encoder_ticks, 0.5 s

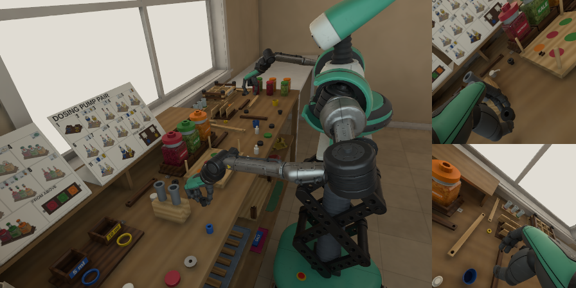R joints 37 77 -23 124 59 -81 48, 460 -326 208, 0 -1 -100, 98 -18 0, 32, tips 16 23 125, 23 70 126, 6 70 126, -10 40 66, -22 39 60. L joints 109 104 -119 115 80 -42 2, 406 428 81, 0 -1 -100, -98 21 0, 23, tips 15 -26 125, 24 -64 126, 6 -64 125, -10 -40 61, -21 -39 55. Torso joints 307. Base. Camera 36 1008 670, 40 -78 -48, -91 -40 -10
2468,2918,1789,3461,2715,1121,2599,32,16,23,125,23,70,126,6,70,126,-10,40,66,-22,39,60,3291,3234,693,3362,2957,1572,2067,23,15,-26,125,24,-64,126,6,-64,125,-10,-40,61,-21,-39,55,307,0,0,2048

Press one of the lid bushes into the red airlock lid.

2468,2918,1789,3460,2715,1121,2599,32,16,23,125,23,70,126,6,70,126,-10,40,66,-21,39,59,3326,3132,839,3376,2961,1397,2233,8,17,-40,122,22,-56,124,6,-59,124,-9,-41,57,-21,-41,52,307,0,0,2048
